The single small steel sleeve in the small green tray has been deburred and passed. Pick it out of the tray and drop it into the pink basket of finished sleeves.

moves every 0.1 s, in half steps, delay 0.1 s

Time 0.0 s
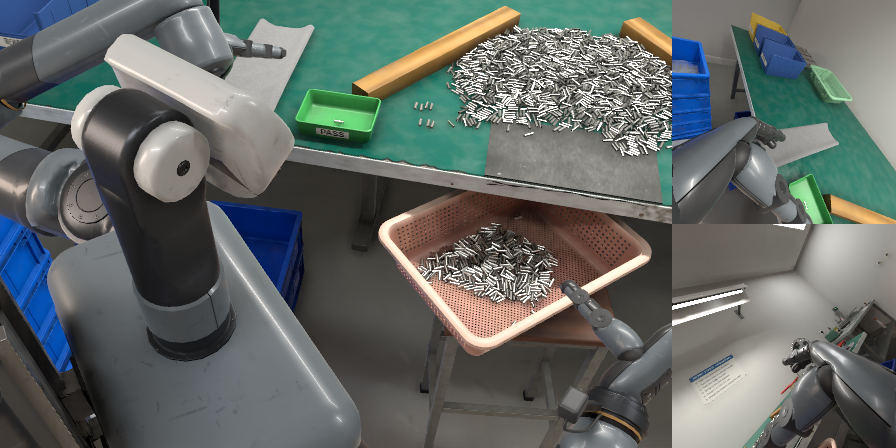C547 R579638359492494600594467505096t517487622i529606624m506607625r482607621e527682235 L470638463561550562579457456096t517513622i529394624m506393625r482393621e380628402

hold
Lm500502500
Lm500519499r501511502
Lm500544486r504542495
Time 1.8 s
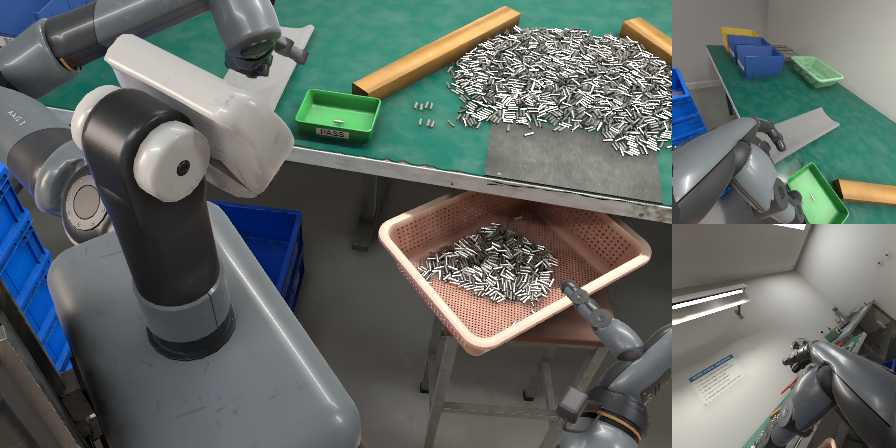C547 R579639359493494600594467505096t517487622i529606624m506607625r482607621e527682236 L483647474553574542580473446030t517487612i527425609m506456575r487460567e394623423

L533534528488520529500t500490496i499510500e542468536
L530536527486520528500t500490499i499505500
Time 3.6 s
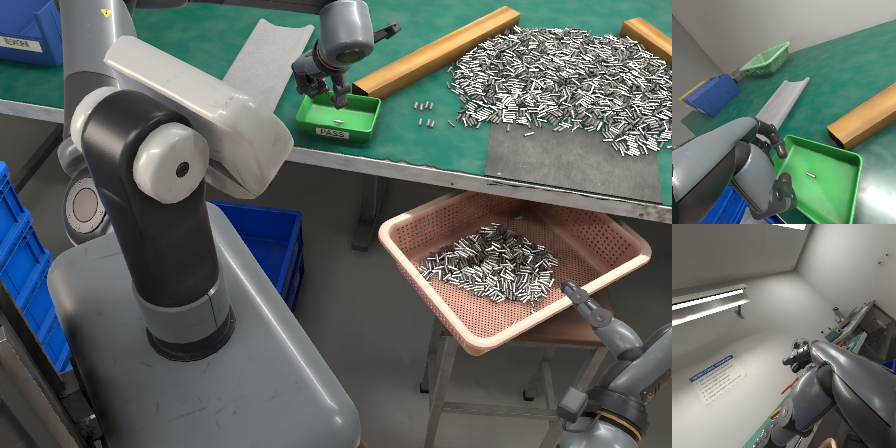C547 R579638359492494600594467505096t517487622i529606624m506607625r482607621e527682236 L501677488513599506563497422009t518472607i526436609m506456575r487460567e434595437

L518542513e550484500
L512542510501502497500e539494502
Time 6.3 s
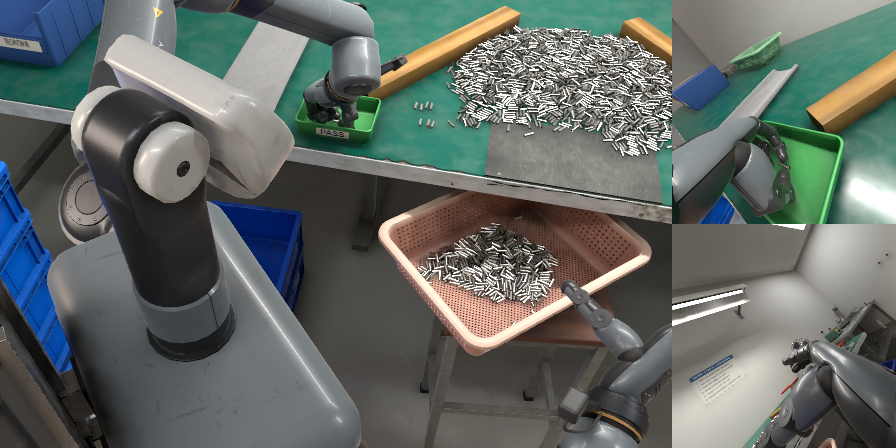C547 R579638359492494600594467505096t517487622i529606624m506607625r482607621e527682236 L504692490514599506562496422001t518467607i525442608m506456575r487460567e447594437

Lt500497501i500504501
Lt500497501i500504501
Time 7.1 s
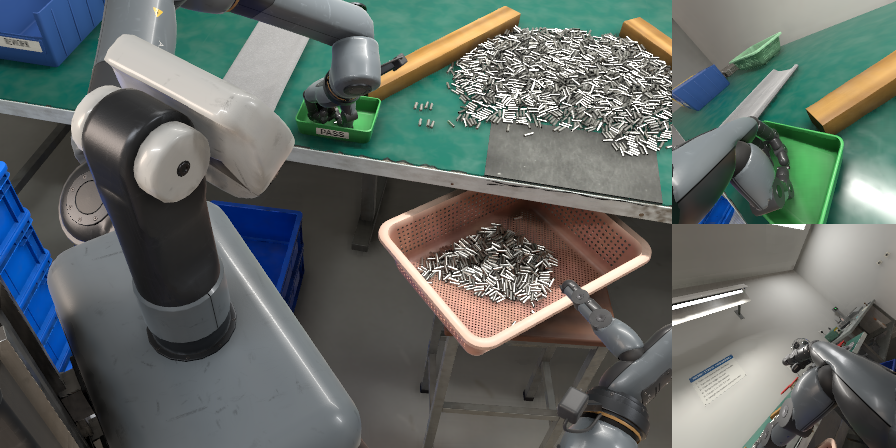C547 R579639359492494600594467505096t517487622i529606624m506607625r482607621e527682236 L504692490514599506562496422000t517463607i524448608m506456573r487460565e447594437

L500490500m500500497r500500497
L500480500t501499500i500502499m500500497r500500497
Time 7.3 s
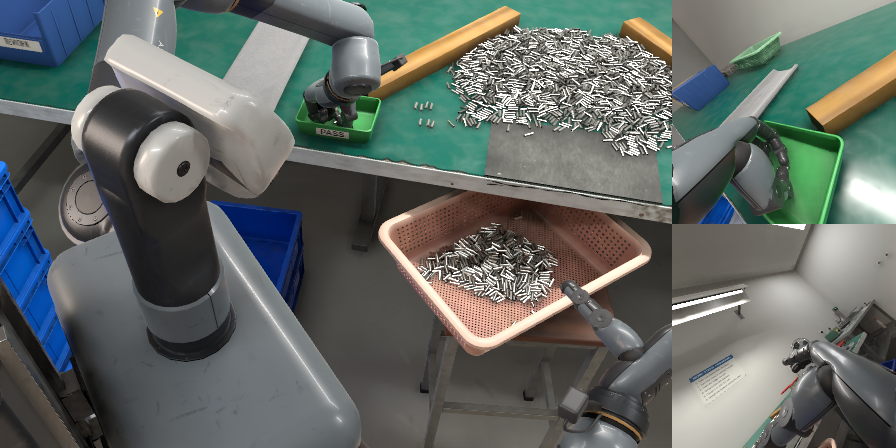C547 R579639359492494600594467505096t517487622i529606624m506607625r482607621e527682236 L504692490513599506562496422000t517463607i524448608m506456571r487460563e447594437

L499474498m500500497r500499498
L500468500m500500499
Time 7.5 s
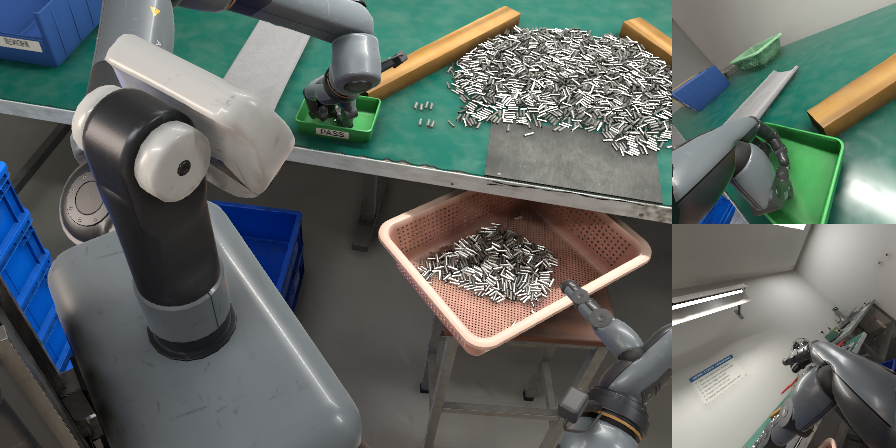C547 R579639360492494600594467505096t517487622i529606624m506607625r482607621e527682236 L504690490514599506562496422000t517463607i524448609m506456569r487460561e445593437

L500462500
L500456500
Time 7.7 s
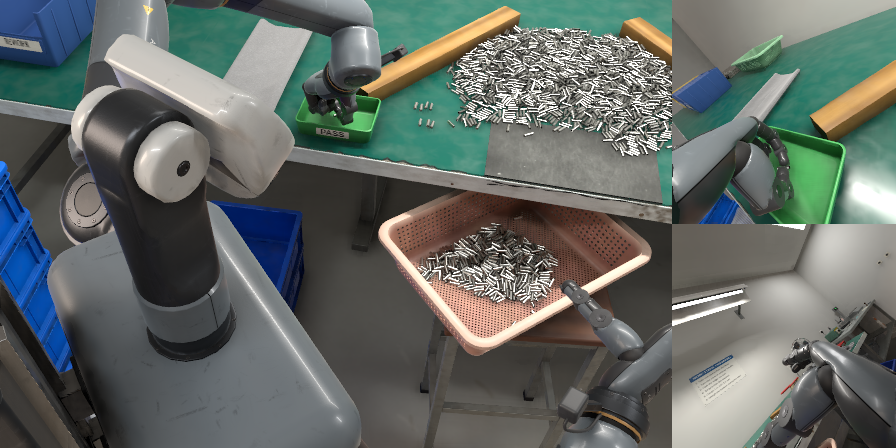C547 R579638359492494600594467505096t517487622i529606624m506607625r482607621e527682235 L504686490514599506562496422000t518464607i524448609m506456568r487459560e442592436

L500454500
L500464500
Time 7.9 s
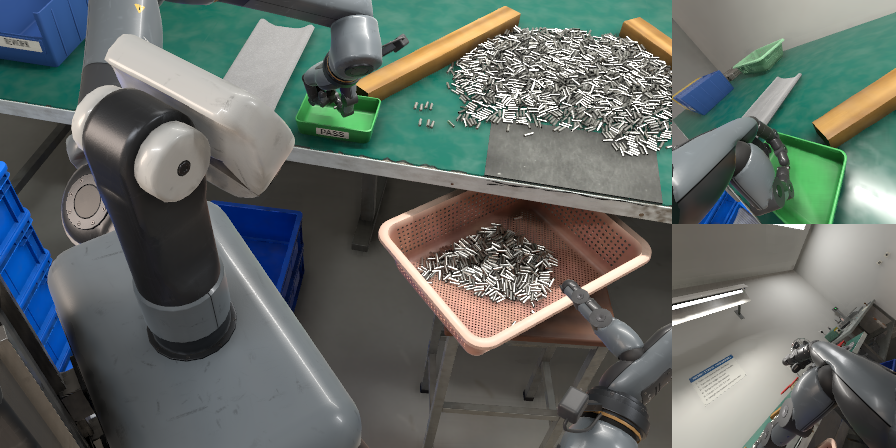C547 R579639360492494600594467505096t517487622i529606624m506607625r482607621e527682235 L504682490514599506562496422000t518464607i524448609m506456568r487459560e441592436

L500482500
hold
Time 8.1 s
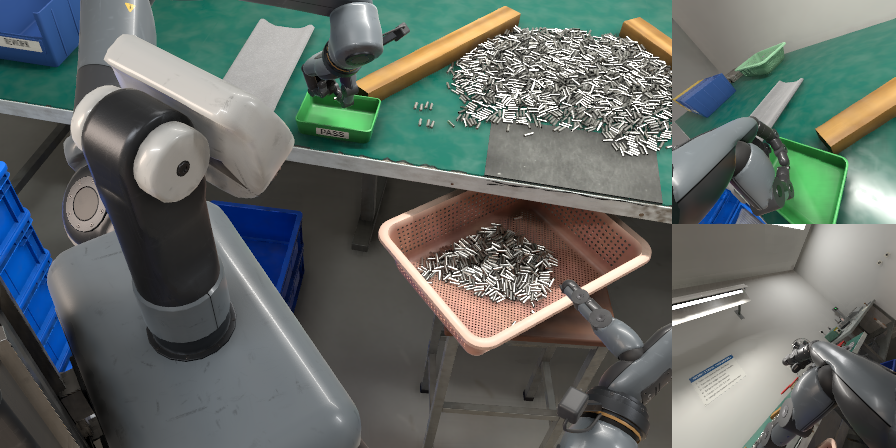C547 R579638359492494600594467505096t517487622i529606624m506607625r482607621e527682235 L504677490514599506562496422000t518464607i524448609m506456568r487459560e439592436

hold
L519492485501504497500
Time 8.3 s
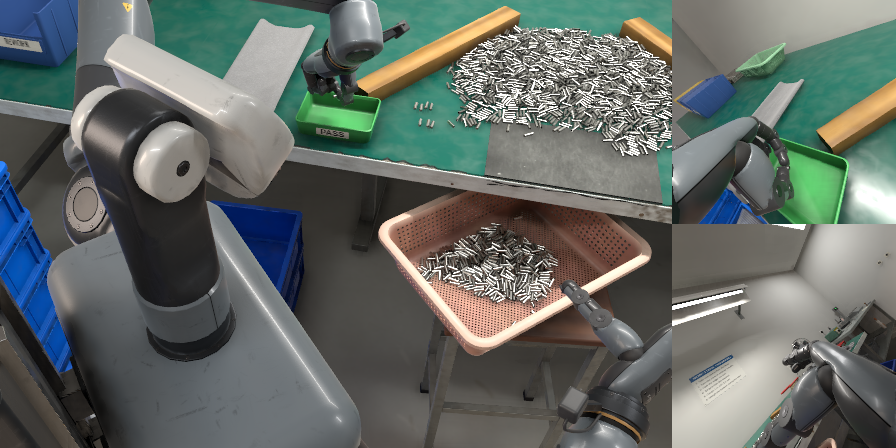C547 R579638359492494600594467505096t517487622i529606624m506607625r482607621e527682235 L504677490514599506562496422000t518464607i524448609m506456568r487459560e439592436

L538484469501510493500
L554478453502516487500
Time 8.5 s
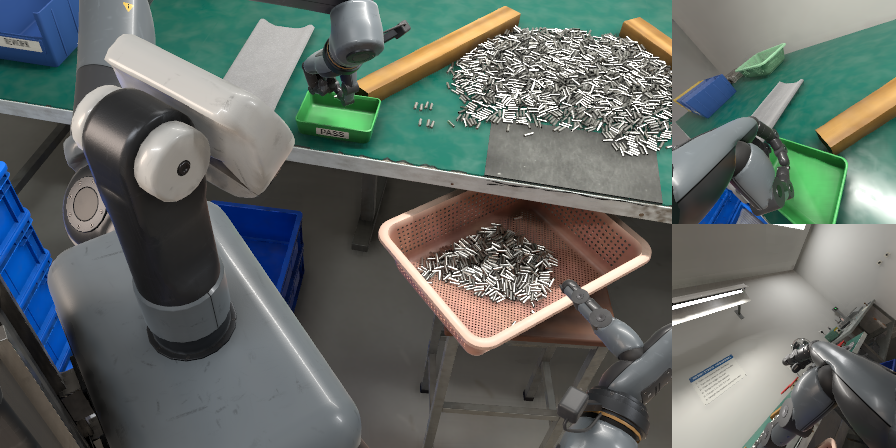C547 R579638360492494600594467505096t517487622i529606624m506607625r482607621e527682236 L506676488515599506560496420000t518464607i524448609m506456568r487459560e439591435

L561476445503522485500e490500498
L564476441502526483500
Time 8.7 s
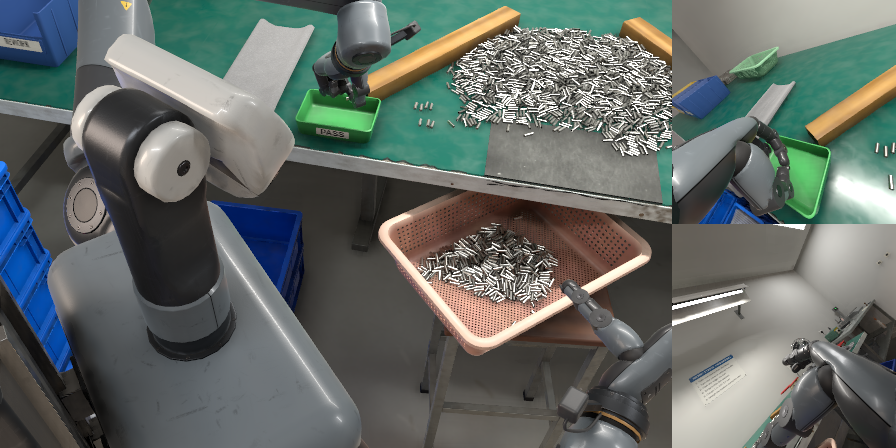C547 R579639359492494600594467505096t517487622i529606624m506607625r482607621e527682236 L511674484519598506556494417000t518464607i524448609m506456568r487459560e439590435

L563480444503530480500
L562482446503530480500
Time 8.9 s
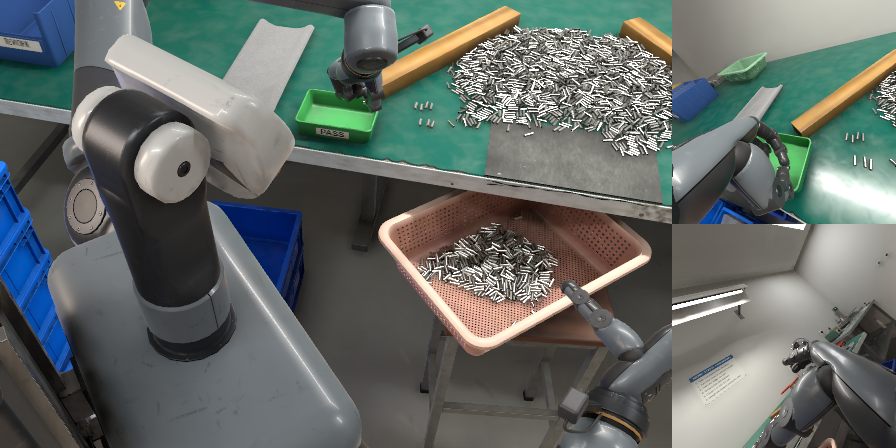C547 R579639359492494600594467505096t517487622i529606624m506607625r482607621e527682236 L520671476527596504545491411000t518464607i524448609m506456568r487459560e437590435

L559484448503530480500
L557486449503530480500
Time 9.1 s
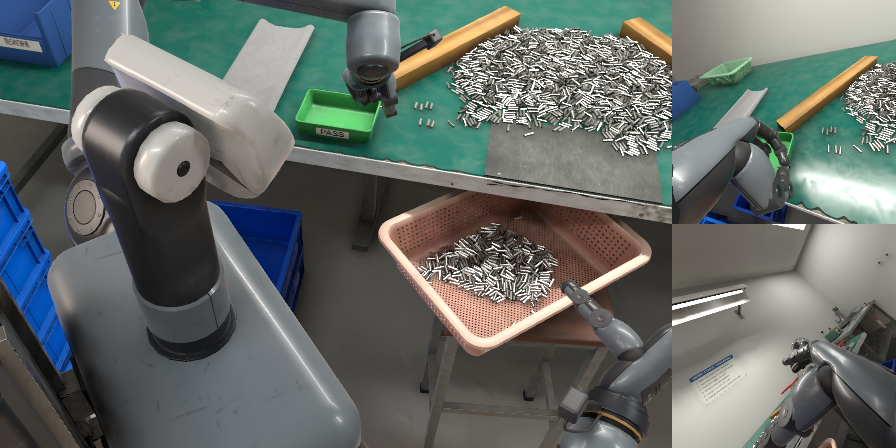C547 R579638359492494600594467505096t517487622i529606624m506607625r482607621e527682236 L527669470535594502534490406000t518464607i524448609m506456568r487459560e436590435

L554490453503530480500
L554490453503530480500
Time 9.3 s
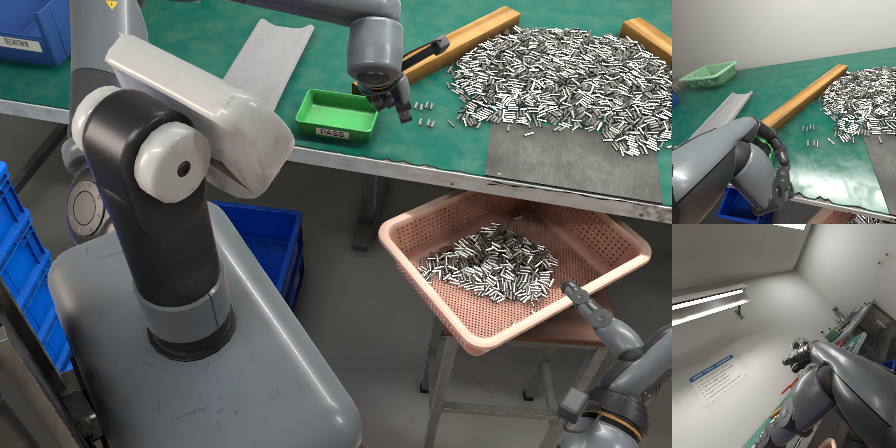C547 R579638359492494600594467505096t517487622i529606624m506607625r482607621e527682236 L533668465541591499522489403000t518464607i524448609m506456568r487459560e436590434

L554490453503530480500
L556492452502530478500e504504503
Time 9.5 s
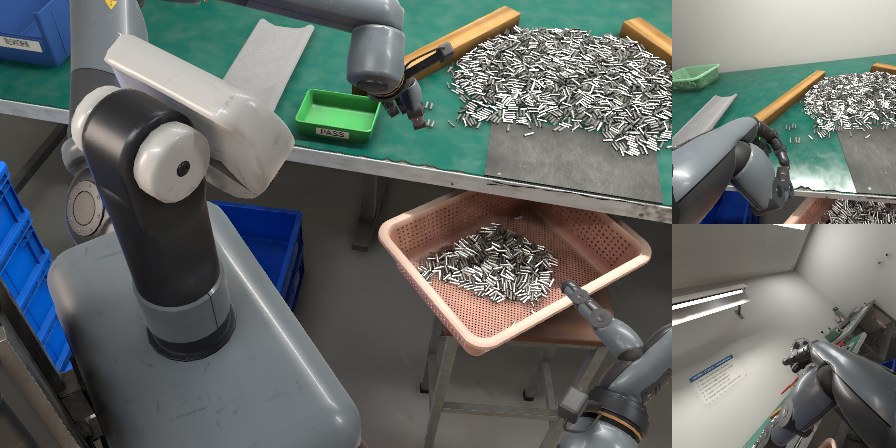C547 R579638360492494600594467505096t517487622i529606624m506607625r482607621e527682236 L539667460548588495510489401000t518464607i524448609m506456568r487459560e437589434

L556494452502532478500t500497499i500503498
L556494452503530480500m500500499
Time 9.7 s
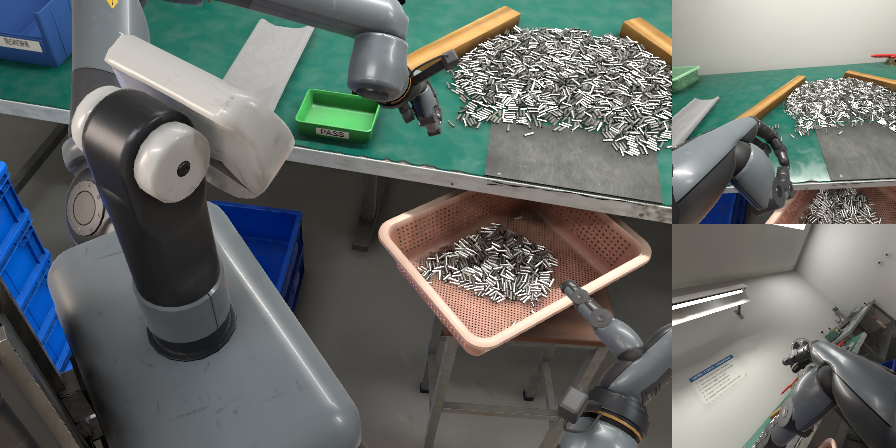C547 R579639359492494600594467505096t517487622i529606624m506607625r482607621e527682236 L544666455552585492501490401000t518464607i524448609m506456568r487459560e437590434

L561494449505530479500m500500498r500500499
L566496445505530479500t501497499i500504498r500499498
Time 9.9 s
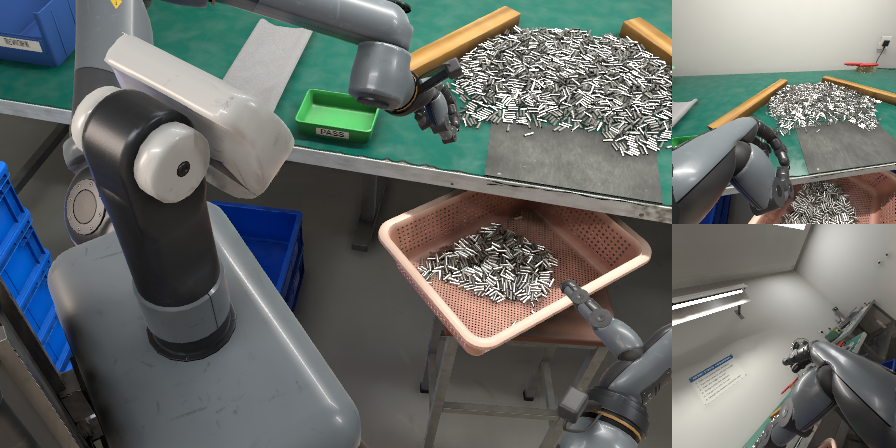C547 R579638360492494600594467505096t517487622i529606624m506607625r482607621e527682236 L552665449558580485486492401000t517463607i524448609m506456568r487459560e442588434

L570498440503530480500m500499498
L574500438501528481500e559494496
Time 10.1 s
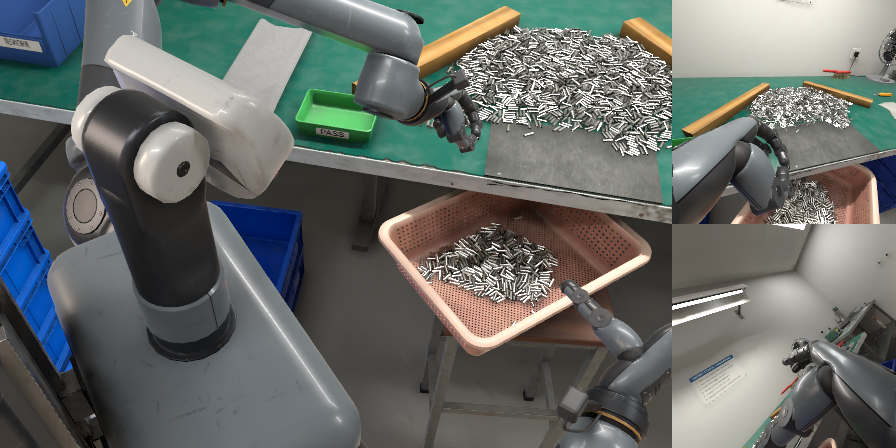C547 R579638359492494600594467505096t517487622i529606624m506607625r482607621e527682236 L559664442562576480475495403000t517463607i524448609m506456566r487458559e447587433

L575500437502524483500e563500496
L569502443502516487500
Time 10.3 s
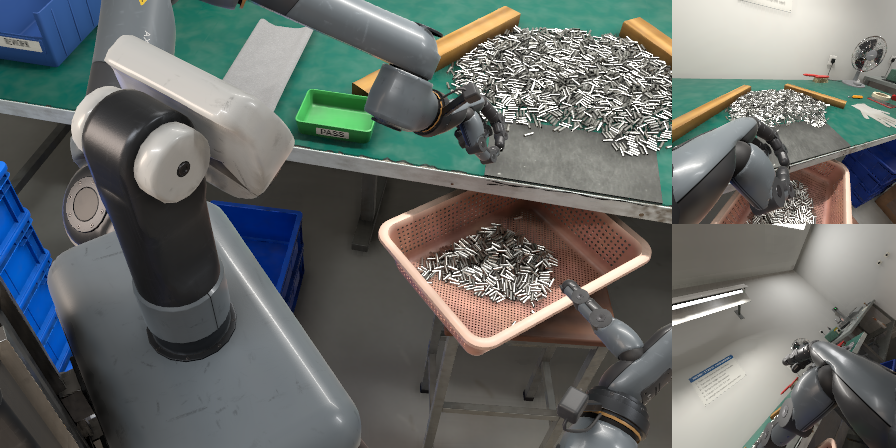C547 R579638359493494600594467505096t517487622i529606624m506607625r482607621e527682236 L568664435564572474464497407000t517463607i524448609m506455565r487458558e454586433

L560504450e561506490
L547504461501502497500e542522502
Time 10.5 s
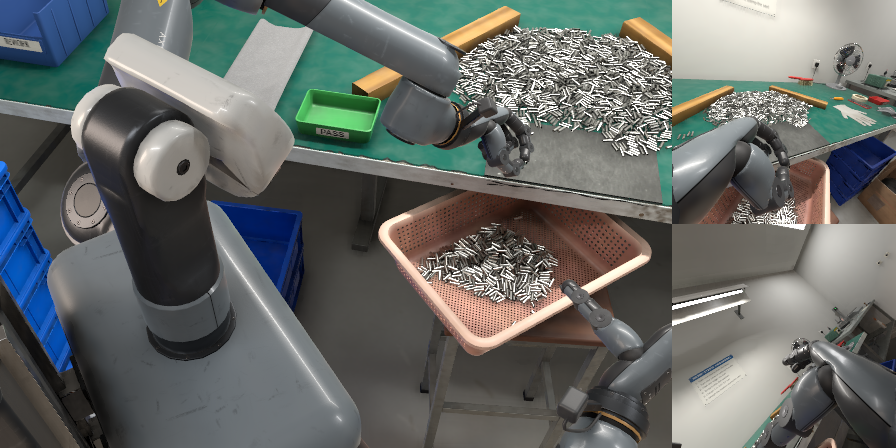C547 R579639360493494600594467505096t517487622i529606624m506607625r482607621e527682236 L573664430565570471460499408000t517463607i524448609m506455565r487458558e458586432

L535504472i500503498e524536515
L518502488m500501501e509528513
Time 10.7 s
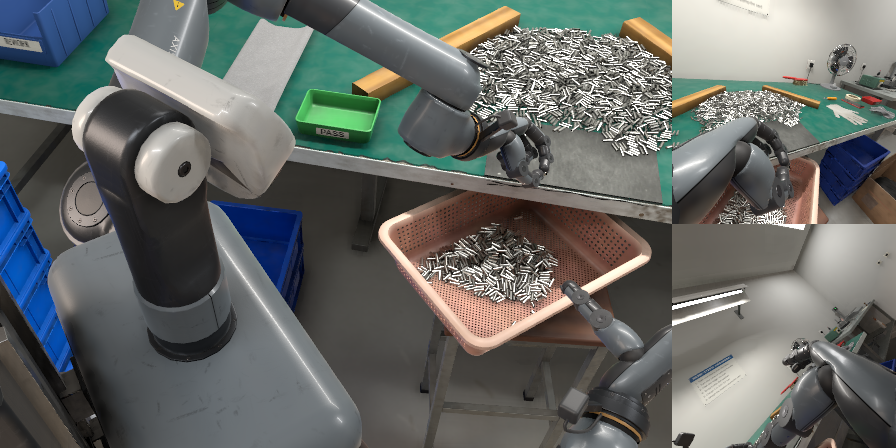C547 R580639359493494600594467505096t517487622i529606624m506607625r482607621e527682235 L580665425565570471459500409000t517463607i524448609m506455565r487458558e464590433

L505500497t501498500i500502499r500501501
Lt500498500m500501502
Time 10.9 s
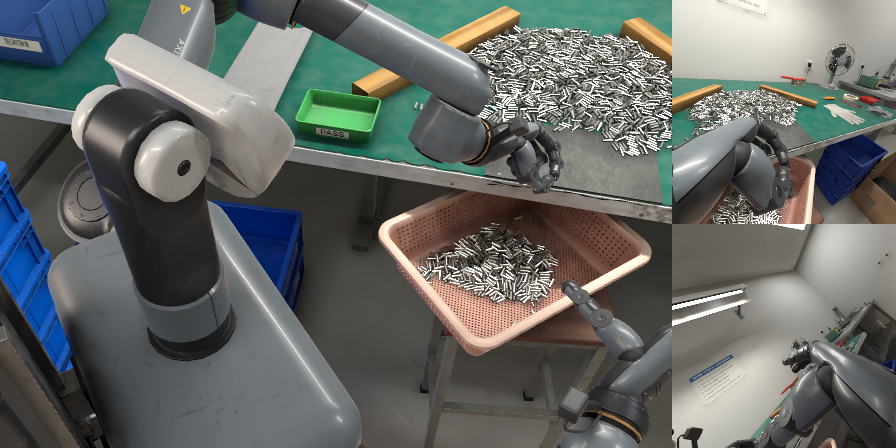C547 R579638360492494600594467505096t517487622i529606624m506607625r482607621e527682235 L581665424565570471459500409000t517463607i524448609m506455566r487458558e464592433

L499500498m500500502r500501502
hold
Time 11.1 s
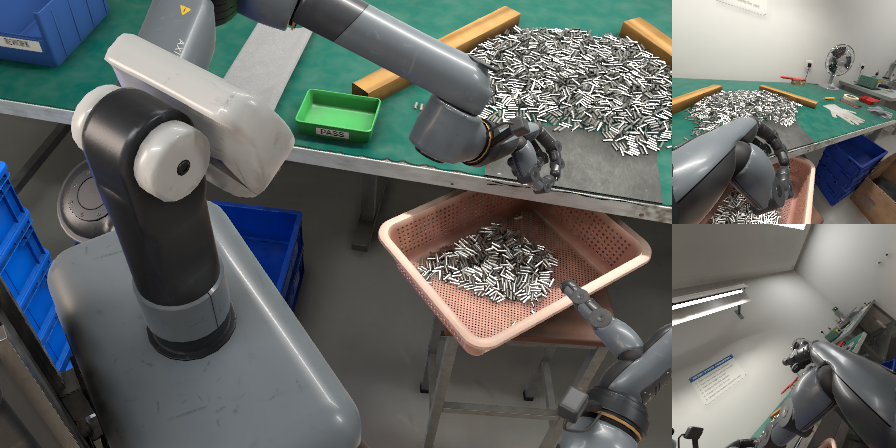C547 R579638359492494600594467505096t517487622i529606624m506607625r482607621e527682236 L581665424566570471459500409000t517463608i524448609m506456567r487459559e464592433

R500504500 L500506500
R500514500e500514500 L500514500e500516500
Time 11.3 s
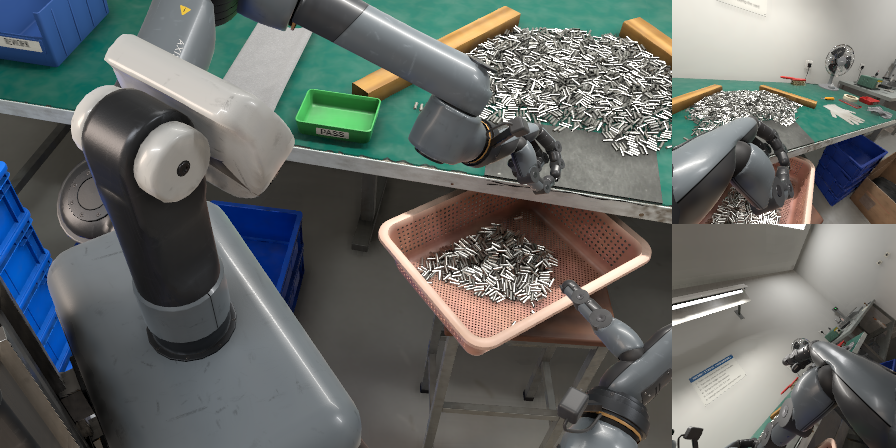C547 R579639359492494600594467505096t517487622i529606624m506607625r482607621e527682235 L581665424566570471459500409000t517463608i524448609m506456568r487459560e464592433

R500526500e500528500 L500524500e498528501
R500534500e501538502 L500534500e497536499
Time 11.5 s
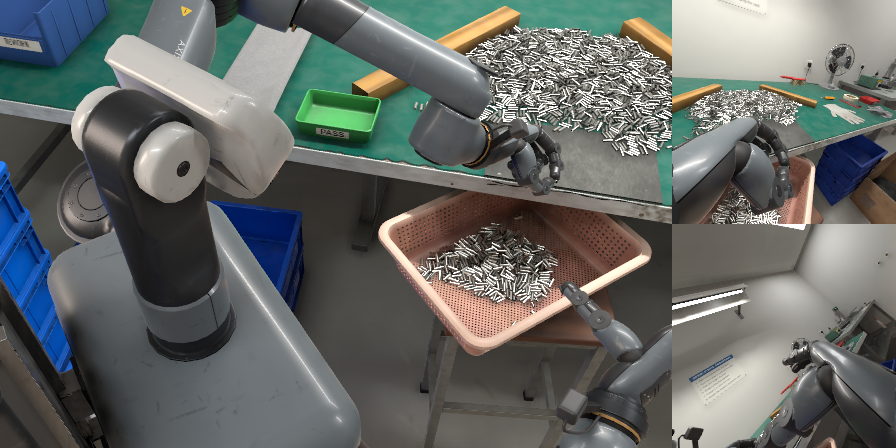C547 R579641359492494600594467505096t517487622i529606624m506607625r482607621e527685235 L581667424566570471459500409000t517463608i524448609m506456568r487459561e464595434

R500540500e500540500 L500540500e500540500
R500548500e499540498 L500550500e503544501
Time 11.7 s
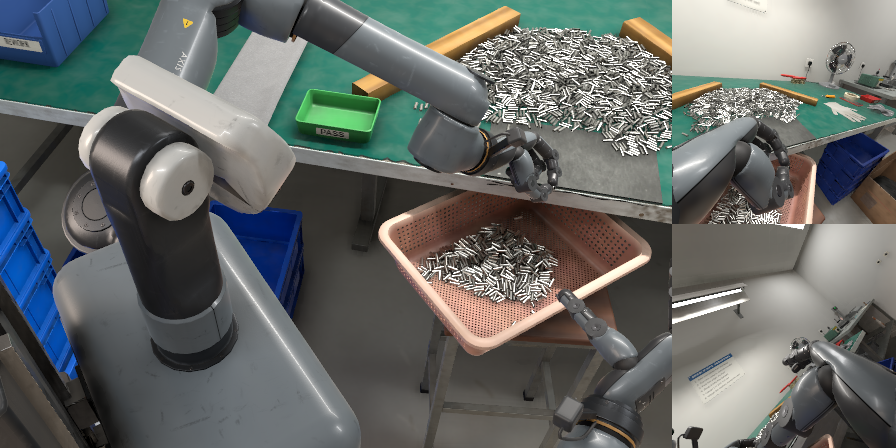C547 R579644359492494600594467505096t517487622i529606624m506607625r482607621e527687235 L581670424566570471459500409000t517463608i524448609m506456568r487459561e464597434

R500552500e496540497 L500552500e504544500
R500546500e499540498 L500546500e502542499
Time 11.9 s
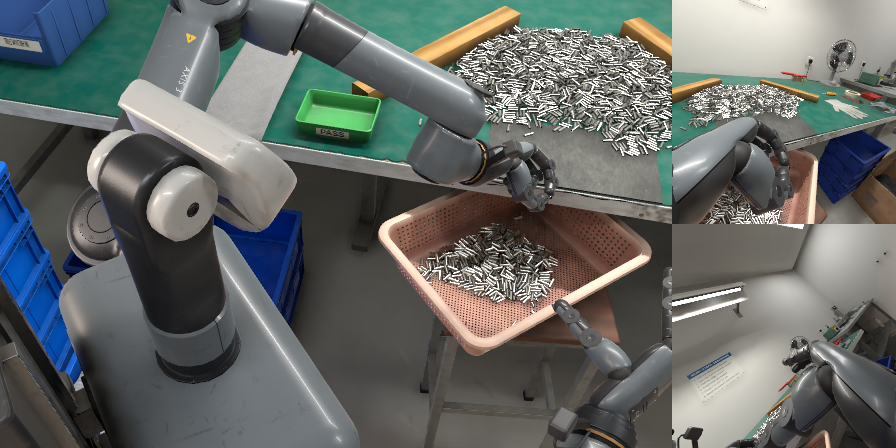C547 R579650359492494600594467505096t517487622i529606624m506607625r482607621e526693235 L581677424566570471459500409000t517463608i524448609m506456568r487459561e465604434

R500540500e500542500 L500540500e500540500
R500538500e500540500 L500538500e498540501
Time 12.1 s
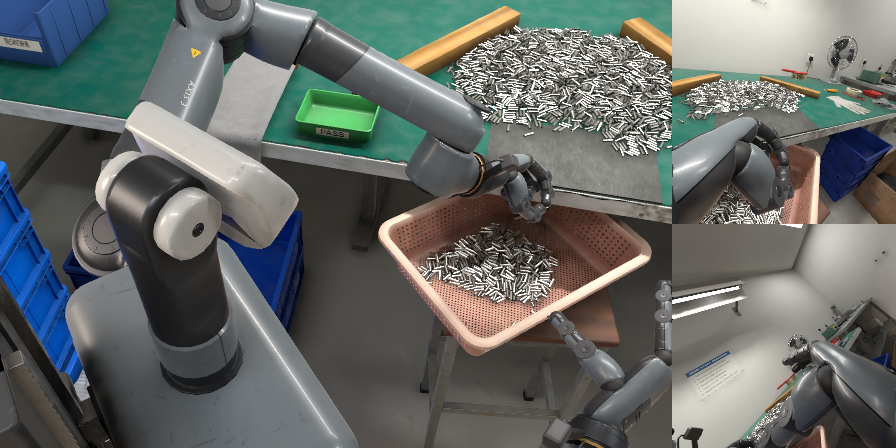C547 R580654359493494600594467505096t517487622i529606624m506607625r482607621e526695235 L581681424566570471459500409000t517463608i524448609m506456568r487459561e465606434

R500538500e500540500 L500538500e498540501
R498540501e500540500 L500540500e500540500
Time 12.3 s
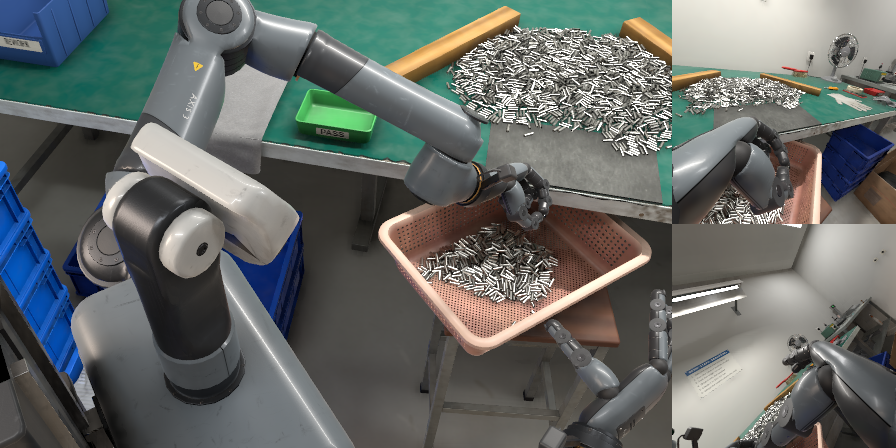C547 R580659359493494600594467505096t517487622i529606624m506607625r482607621e526700235 L581685424566570471459500409000t517463608i524448609m506456568r487459561e465611434

R498540501e500540500 L500538500e500540500
R499538498e500540500 L500536500e499538498
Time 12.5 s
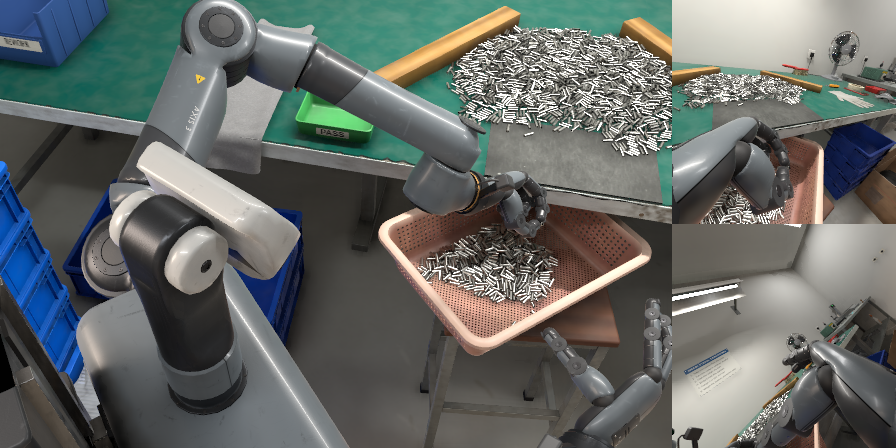C547 R579664360492494600594467505096t517487622i529606624m506607625r482607621e526706235 L581691424566570471459500409000t517463608i524448609m506456568r487459561e465617434

R499540498e500542500 L498540501e500540500
R500542500e500542500 L500544500e500542500
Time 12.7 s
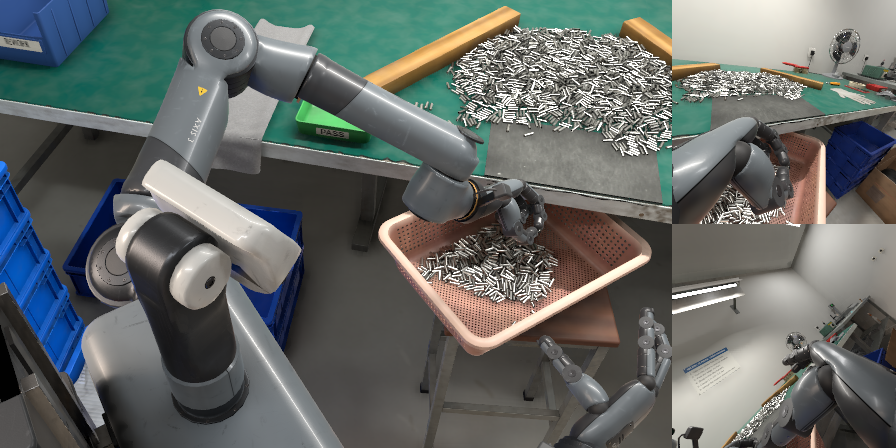C547 R579668359492494600594467505096t517487622i529606624m506607625r482607621e526711235 L581695424566570471459500409000t517463608i524448609m506456568r487459561e465622433

R500540500e500540500 L500542500e500542500
R500540500e500540500 L500540500e500540500
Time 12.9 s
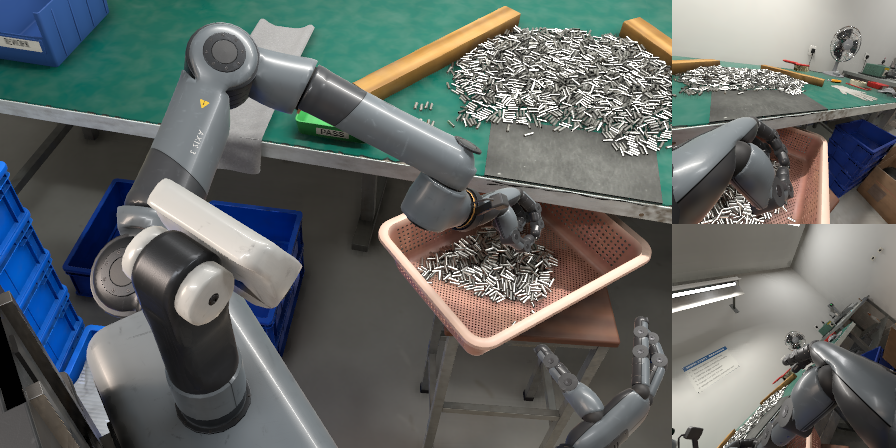C547 R579673359492494600594467505096t517487622i529606624m506607625r482607621e526715235 L581700424566570471459500409000t517463608i524448609m506456568r487459561e465626434

R500538500e502540499 L500536500e498540501
R500542500e500540500 L500540500e500542500
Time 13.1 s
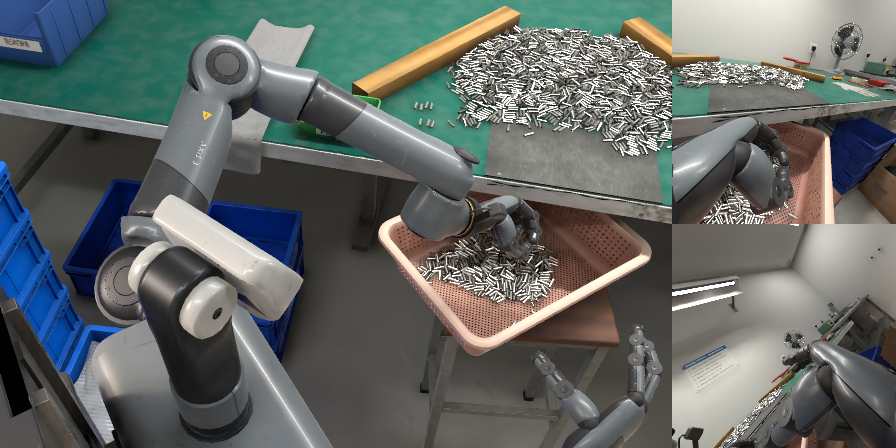C547 R579677359492494600594467505096t517487622i529606624m506607625r482607621e526720235 L581704424566570471459500409000t517463608i524448609m506456568r487459561e465631434

R500540500e500540500 L500542500e500540500
R500538500e500540500 L499540498e500540500
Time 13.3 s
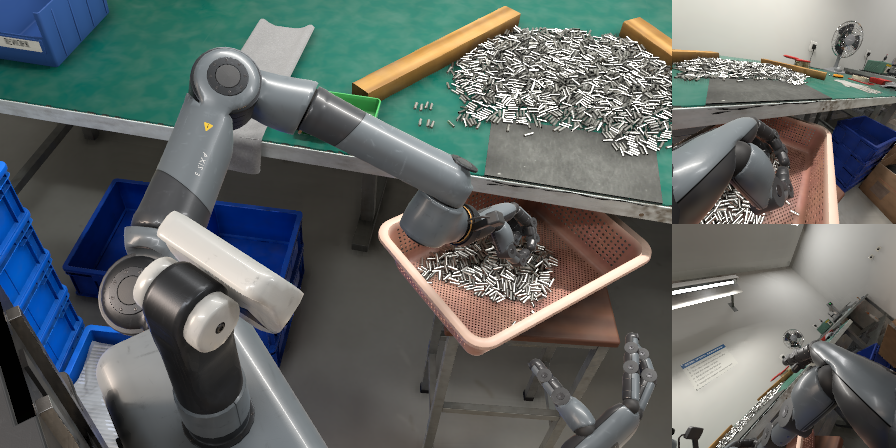C547 R579682359492494600594467505096t517487622i529606624m506607625r482607621e526724235 L581708424566570471459500409000t517463608i524448609m506456568r487459561e465635434

R500538500e501540502 L499538498e500538500
R500540500e500540500 L500538500e500540500
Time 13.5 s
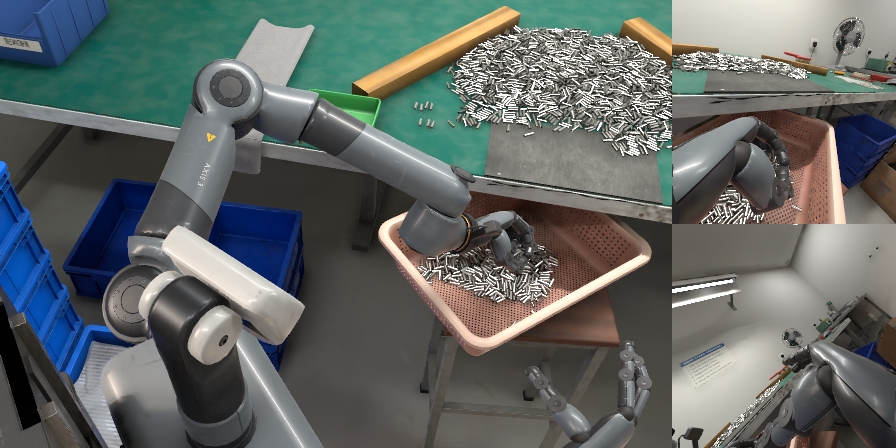C547 R579685359492494600594467505096t517487622i529606624m506607625r482607621e526726235 L581712424566570471459500409000t517463608i524448609m506456568r487459561e465637434

R500540500e500540500 L500538500e500540500
R500536500e500540500 L500538500e498540501
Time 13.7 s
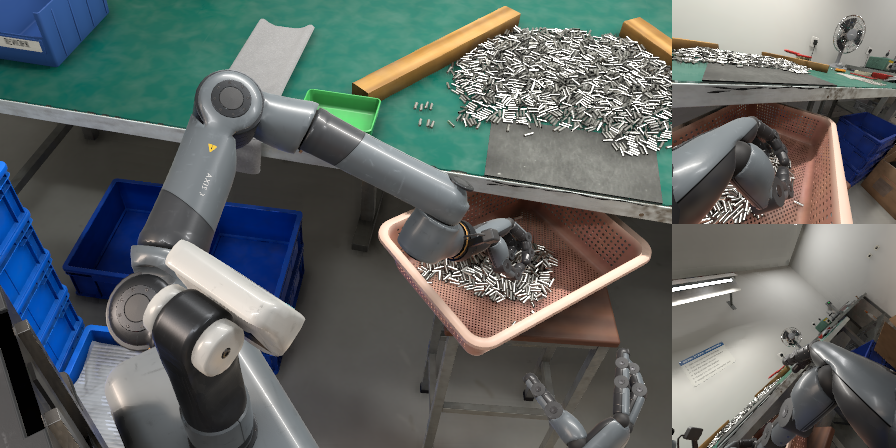C547 R579689359492494600594467505096t517487622i529606624m506607625r482607621e526731235 L581716423566570471459500409000t517463608i524448609m506456568r487459561e465642434

R500530500e504540503 L500532500e497536499
R500522500e504536503 L500522500e495530498
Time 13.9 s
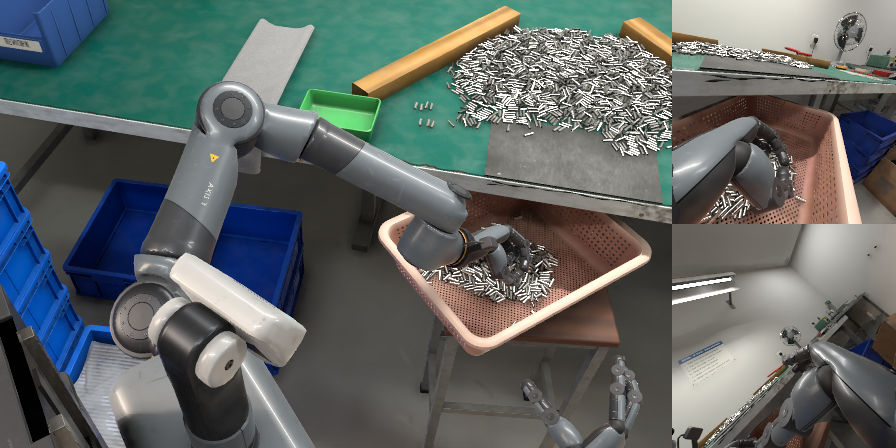C547 R579694359492494600594467505096t517487622i529606624m506607625r482607621e526737235 L581721423566570471459500409000t517463608i524448609m506456568r487459561e465648434

R500512500e501522502 L500510500e496518500
Re500506500 Le500506500
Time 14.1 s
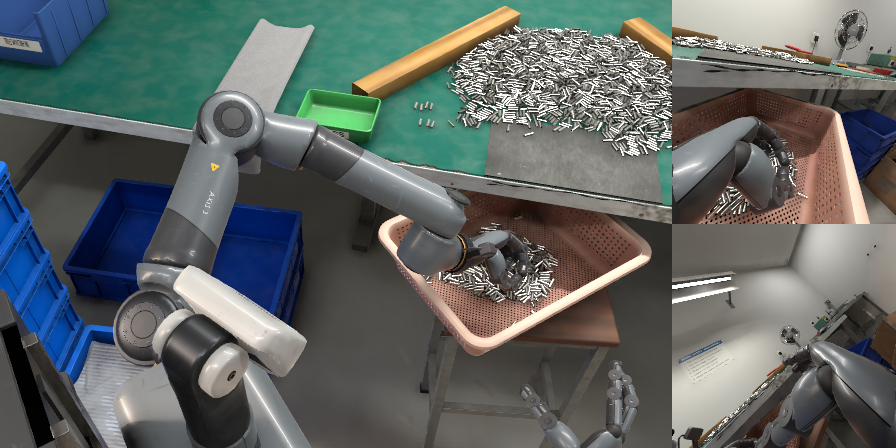C547 R579696359492494600594467505096t517487622i529606624m506607625r482607621e527740236 L581723423566570471459500409000t517463608i524448609m506456568r487459561e464650434

hold
hold
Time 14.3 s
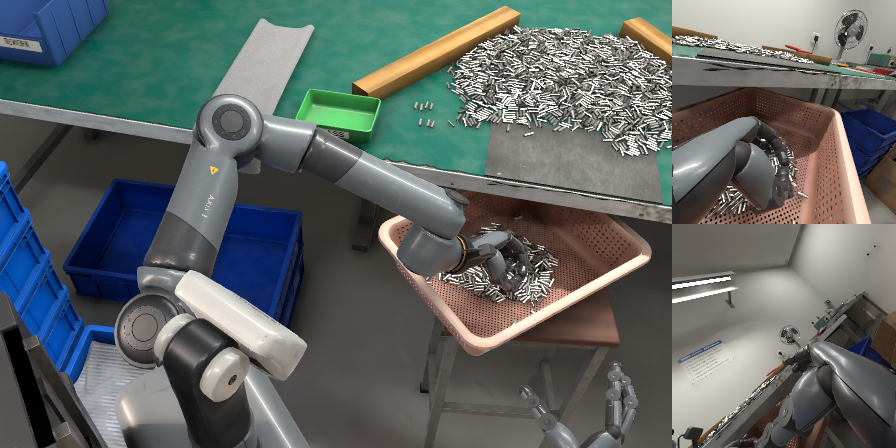C547 R579696359492494600594467505096t517487622i529606624m506607625r482607621e527740236 L581723424566570471459500409000t517463608i524448609m506456568r487459561e464650434

hold
Lt501499500i500501499
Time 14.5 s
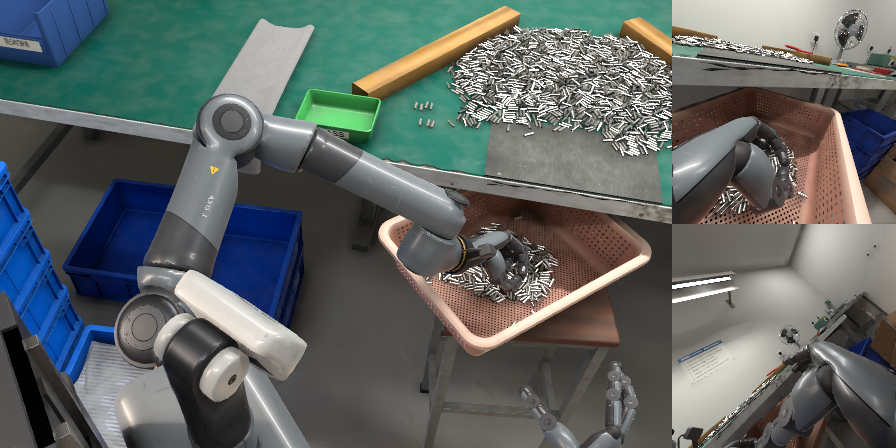C547 R579696359492494600594467505096t517487622i529606624m506607625r482607621e527740236 L581723424566570471459500409000t517463608i524448609m506456568r487459561e464650434

Lt501500500i500501500
Lt500501500i500499500
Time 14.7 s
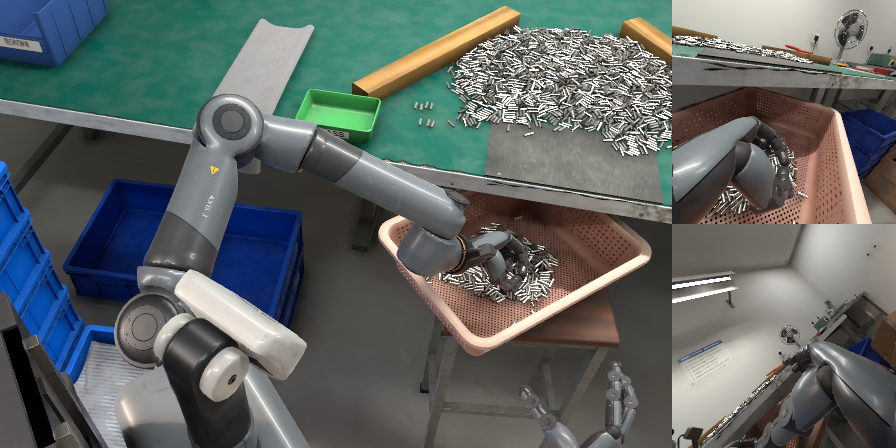C547 R579696359492494600594467505096t517487622i529606624m506607625r482607621e527740236 L581723424566570471459500409000t518463608i524448609m506456568r487459561e464650434

Lt499502500i500498500
Lt499503500i500497500
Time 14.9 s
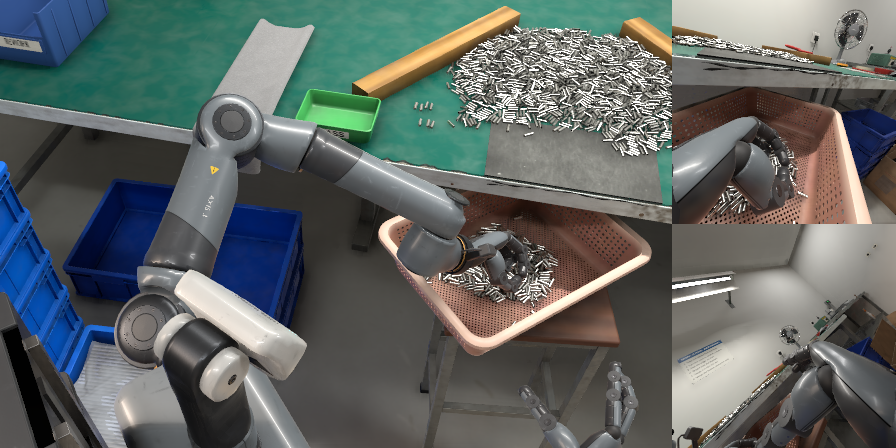C547 R579696359492494600594467505096t517487622i529606624m506607625r482607621e527740236 L581723424566570471459500409000t517464608i524447609m506456568r487459561e464650434

Lt500505500i501493500m500500502r500500502
Lt500503500m500500504r500501504
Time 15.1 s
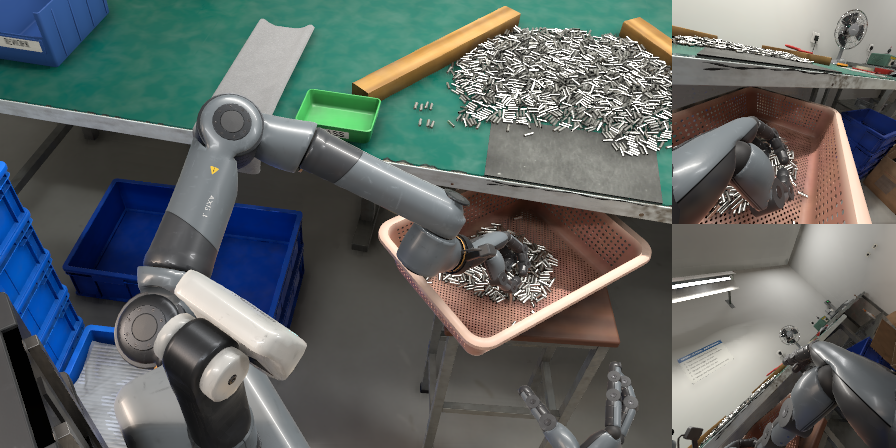C547 R579696359492494600594467505096t517487622i529606624m506607625r482607621e527740236 L581723423566570471459500409000t517467608i525444609m506456568r487459561e464650434

Lm500500505r500501504
Lm500500504r500500503
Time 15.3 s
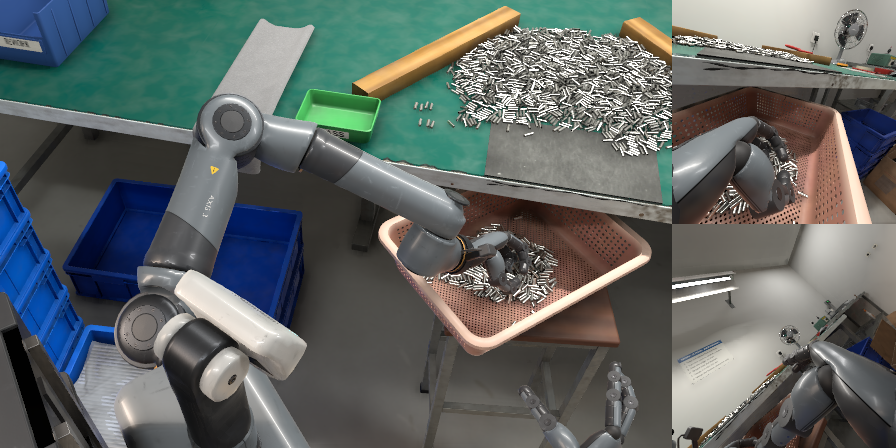C547 R579696359492494600594467505096t517487622i529606624m506607625r482607621e527740236 L581723423566570471459500409003t517468608i525440609m506456572r487460564e464650434

Lm500500503r500500502
L496488502t500504500i500495500r500500502e495488496
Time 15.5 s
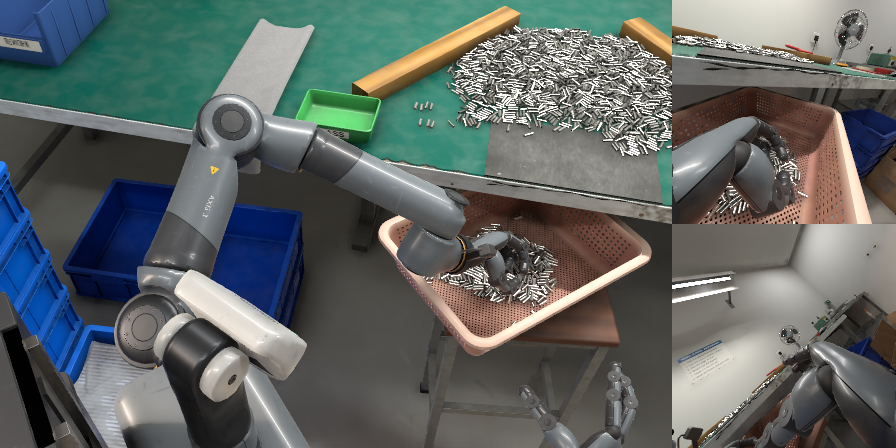C547 R579696359492494600594467505096t517487622i529606624m506607625r482607621e527740236 L581723423566570471459500409004t517468608i525440609m506456574r487460565e464650434

L493464504t500509501i501490500e485474490
L489436506t500512501i501487500
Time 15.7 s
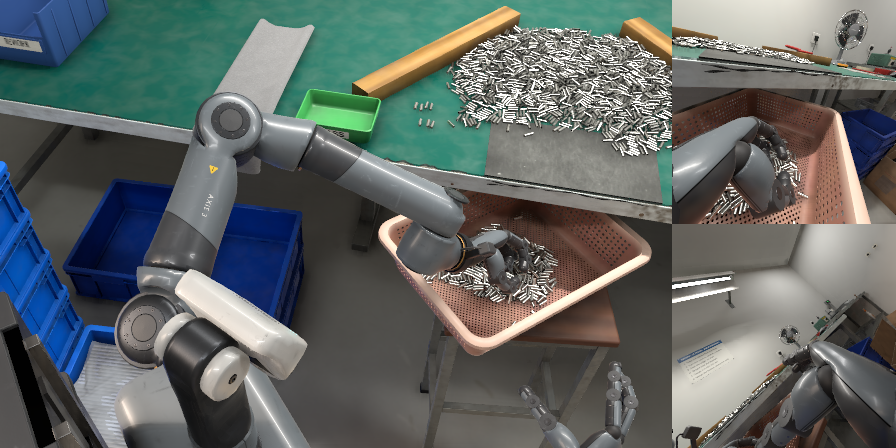C547 R579696359492494600594467505096t517487622i529606624m506607625r482607621e527740236 L580720424566570471459500409010t517472608i526435609m506456575r487460567e463647433

L484420508
L482416509t500505500
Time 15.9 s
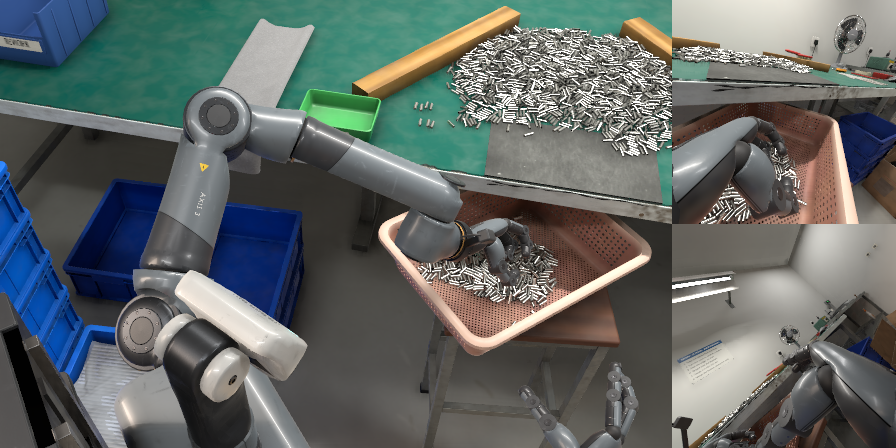C547 R579696359492494600594467505096t517487622i529606624m506607625r482607621e527740236 L579711425566569471459500409021t517480609i526427609m506456575r487460567e458645432

L481416508t500502499
L483426507
